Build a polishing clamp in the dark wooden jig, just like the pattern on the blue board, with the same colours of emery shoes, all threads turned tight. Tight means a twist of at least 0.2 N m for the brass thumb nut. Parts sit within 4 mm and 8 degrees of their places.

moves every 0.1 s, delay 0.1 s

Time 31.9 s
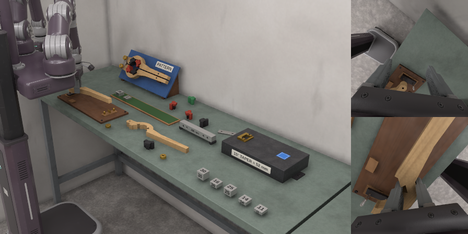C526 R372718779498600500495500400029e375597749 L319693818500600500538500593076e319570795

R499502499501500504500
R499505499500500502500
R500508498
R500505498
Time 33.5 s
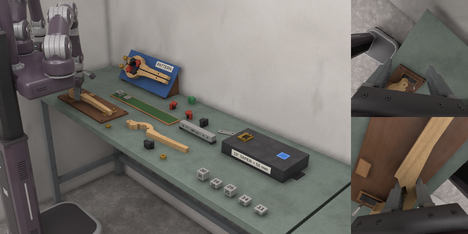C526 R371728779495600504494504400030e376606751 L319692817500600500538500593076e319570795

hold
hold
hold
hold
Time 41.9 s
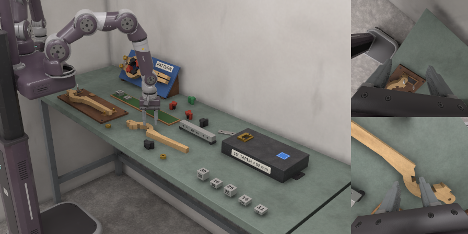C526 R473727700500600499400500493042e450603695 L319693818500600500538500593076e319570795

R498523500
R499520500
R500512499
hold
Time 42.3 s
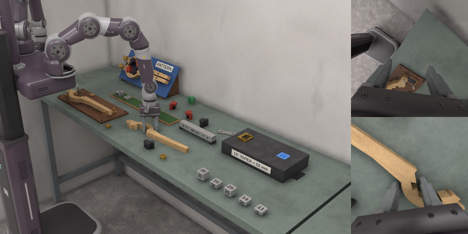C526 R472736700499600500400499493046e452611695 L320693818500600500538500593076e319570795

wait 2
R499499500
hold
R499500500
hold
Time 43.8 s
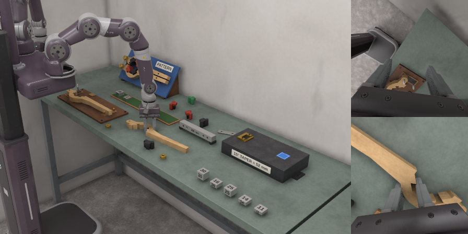C526 R472736700500600500400500493029e452612696 L320693818500600500538500593076e319570795

R499472499
R498460499
R497454501
R489459510e487463507 Le500500499
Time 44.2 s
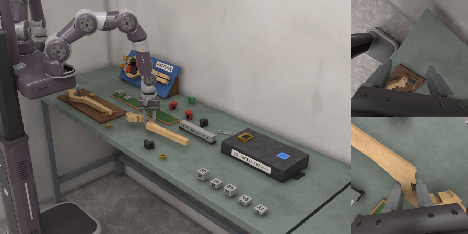C526 R472724700501600500400501493029e450603695 L320693818500600500538500593076e319570795

R478469522500501500500
R467483536
R457494546500501501500
R453499550500501501500
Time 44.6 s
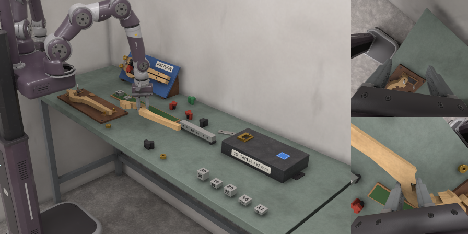C526 R459713715501600500400501495029e440589706 L320693818499600500538500593076e319570795

R452500550501502501500
R452499549501502500500
R452499549
R452499550500501501500
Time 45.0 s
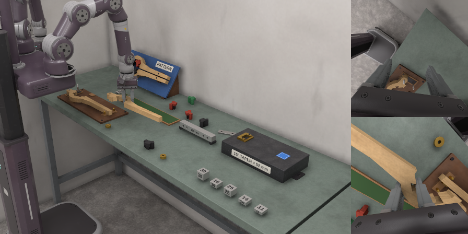C526 R442713733501600500400501498029e431588719 L319693818499600500538500593076e319570795

R453499550500501501500
R453500550501501500500
R452500550501502500500
R452499550
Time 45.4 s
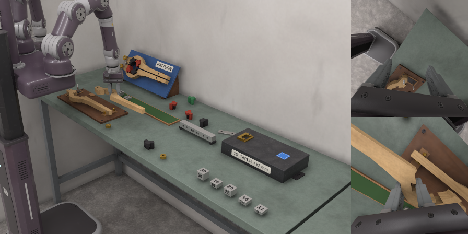C526 R422713755501600500400501500029e414589735 L319693818500600500538500593076e319570795

R453499550501501501500
R453499550501502501500
R454500549
R456500547501501501500
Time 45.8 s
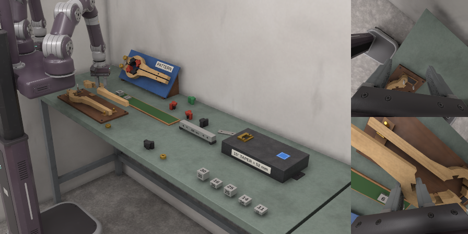C526 R402713776501600500400501503029e397592745 L319693818500600500538500593076e319570795

R460502543501501501500
R470507530501501500500
R482512518
R492509508
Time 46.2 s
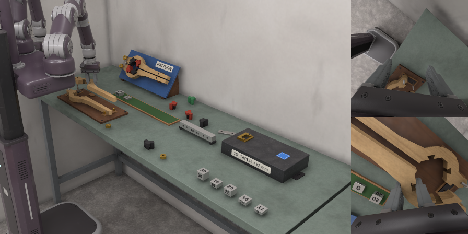C526 R388715792501600500400501504029e386600751 L319693818500600500538500593076e319570795

hold
hold
hold
hold
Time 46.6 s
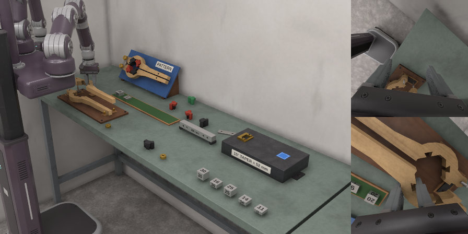C526 R387717793500600501400500504029e384603753 L319693818500600500538500593076e319570795

hold
R500499498
R501499498
hold
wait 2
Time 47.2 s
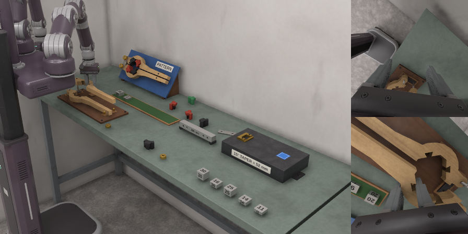C526 R387717793500600501400500504029e384603753 L319693818500600500538500593076e319570795

R500503498500500501500
R500507498
R500508498
R500507498
hold
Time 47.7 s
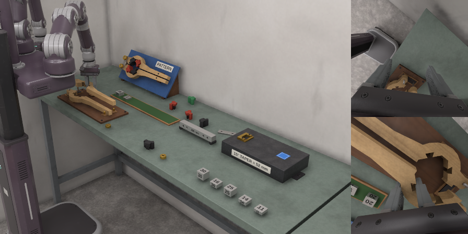C526 R387720793500600501400500504029e385605753 L319693818500600500538500593076e319570795

R500500498
hold
hold
hold
R500507499
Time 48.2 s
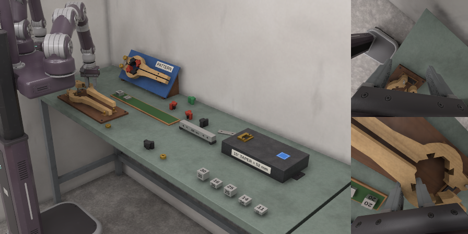C526 R387721793500600501400500505029e385606754 L319693818500600500538500593076e319570795

R500515499
R500517499
R500514498
R500512498
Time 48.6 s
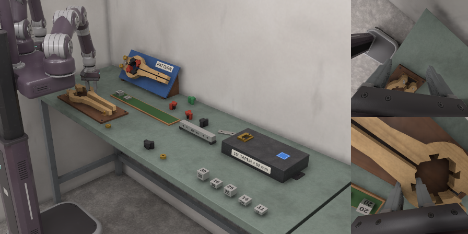C526 R387728793500600500400500504029e385611755 L319693818500600500538500593076e319570795

R500511498
R500506499
hold
hold
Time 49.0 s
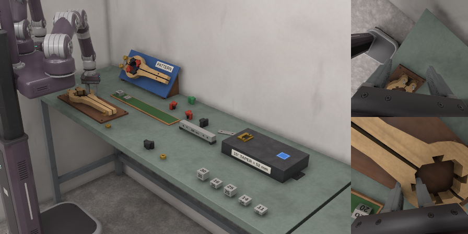C526 R387731793500600501400500504029e385615755 L319693818500600500538500593076e319570795

R500501498500500500513
hold
R500500499
hold
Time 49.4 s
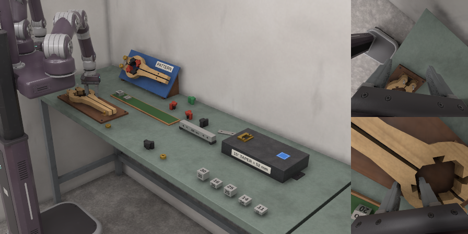C526 R387732793500600500400500504042e385615755 L319693818500600500538500593076e319570795

R499491499
R500479499
R503468494500503500500
R507463487500509500500
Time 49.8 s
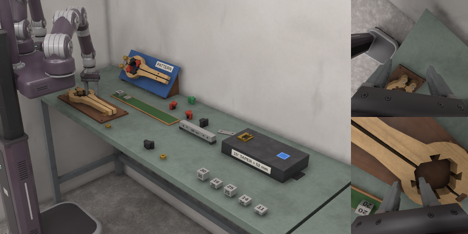C526 R387726793500600501400500505042e385612755 L319693818500600500538500593076e319570795

R515468473499519500500
R525480457499531500500
R533491446499539500500
R536497441499542500500
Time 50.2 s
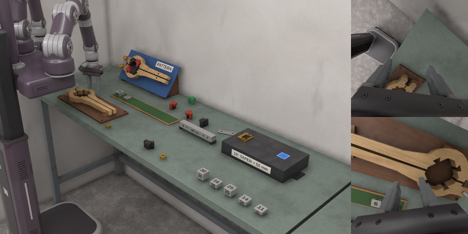C526 R395715780500600501407499538042e389597749 L319693818500600500538500593076e319570795

R536499440499543499500
R535499440499544499500
R535499440500544500500
R535500440500543500500
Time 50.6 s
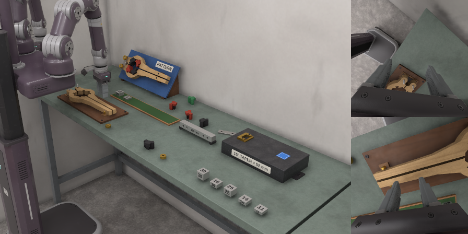C526 R410715756500600500447500585042e402590740 L319693818500600500538500593076e319570795

R535500440499543500500
R535500440499544500500
R535501439500544500500
R534501438500544500500
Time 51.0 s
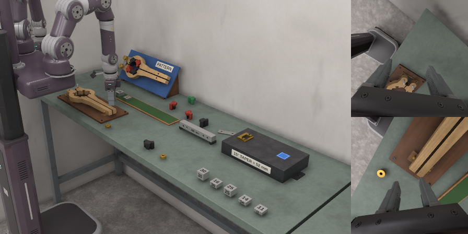C526 R426715731500600500508500600042e418588726 L319693818500600500538500593076e319570795

R533501439500544500500
R533501439500543499500
R533502439499543499500
R533502439499544500500
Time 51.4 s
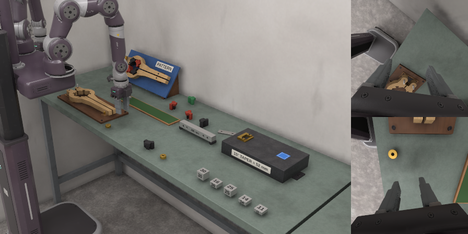C526 R441714706500600501566500576042e429588703 L319693818500600500538500593076e319570795

R534502440499544500500
R534502440499544499500
R533503440498544499500e523504453
R532502441498543499500e510508455 Le500499501
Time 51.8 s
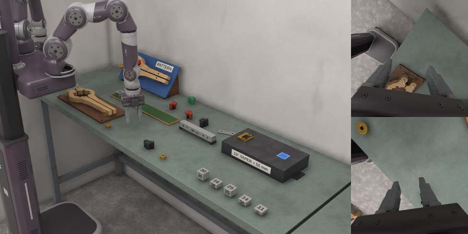C526 R457714681499600501598500521042e443588683 L320693818500600500538500593076e319570795

R529504445499540500500
R528509453499534500500
R520517466498525499500
R511522480498514499500
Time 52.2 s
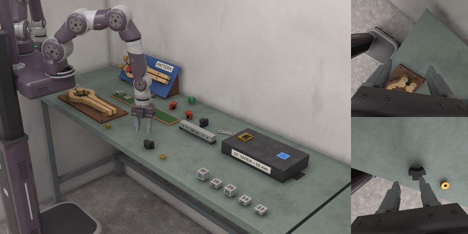C526 R469718661499600501595501468042e447593666 L319693818500600500538500593076e319570795

R504519491499506499500
R501510497
hold
R499499500500500500500
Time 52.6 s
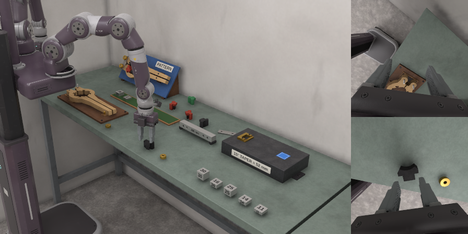C526 R471724657500600500592500460042e450600662 L320693818500600500538500593076e319570795

hold
hold
R500506499
R500512499
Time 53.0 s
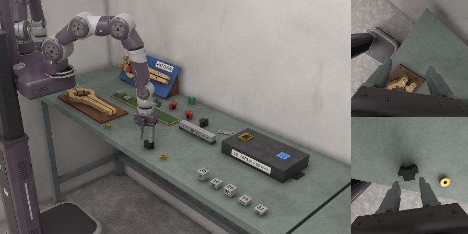C526 R471724657500600500592500460042e450600662 L320693818500600500538500593076e319570795

R500514500
R499513500
R499507500
R499502500
